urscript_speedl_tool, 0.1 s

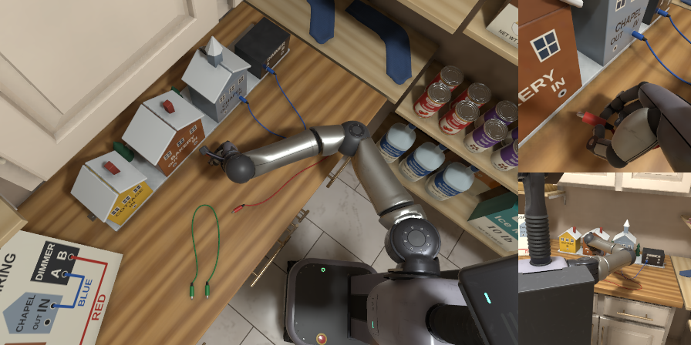R -92 937 365, -64 77 1, 40 32 86, 2, tips 14 28 90, 16 48 92, 5 37 54, -8 35 49. Base. Camera 989, 4 95 32, 100 -5 0

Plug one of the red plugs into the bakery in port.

speedl(in_tool([0.008, 0.027, 0.063, -0.21, 0.13, 0.50]), a=5)
rq_move(255)
set_thumb([0.000, 0.000, 0.000])
set_index([0.000, 0.000, 0.000])
set_middle([0.000, 0.000, 0.000])
set_ring([0.000, 0.000, 0.000])
set_base([0.000, 0.000, 0.00])
